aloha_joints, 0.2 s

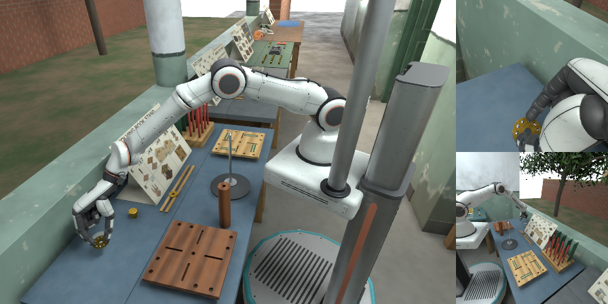R joints -47 64 66 52 32 -61, 501 668 79, -31 20 -93, 54 84 0, 11, tips 21 44 177, 22 89 178, 10 64 88, -14 61 80, -31 59 72. Torso joints 575. Base. Camera -226 872 816, 53 -64 -55, -78 -63 -1
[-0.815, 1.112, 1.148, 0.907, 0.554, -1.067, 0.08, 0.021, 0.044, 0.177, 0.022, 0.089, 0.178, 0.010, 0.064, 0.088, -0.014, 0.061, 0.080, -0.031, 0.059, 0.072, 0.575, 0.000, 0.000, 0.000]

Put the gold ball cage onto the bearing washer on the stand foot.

[-0.753, 0.966, 1.340, 0.931, 0.645, -1.251, 0.00, 0.023, 0.064, 0.171, 0.025, 0.071, 0.172, 0.010, 0.064, 0.088, -0.014, 0.062, 0.079, -0.030, 0.059, 0.073, 0.575, 0.000, 0.000, 0.000]
